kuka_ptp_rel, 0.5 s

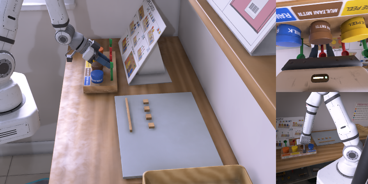R joints -30 27 140 -121 42 165, 514 110 895, 73 -25 -64, 33 94 0, 26. Torso joints 480. Camera 65 -1147 1626, 35 76 -55, 91 -42 1

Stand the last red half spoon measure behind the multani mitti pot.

PTP_REL {A1 -2.89, A2 -4.72, A3 2.36, A4 5.46, A5 -0.45, A6 -3.59}
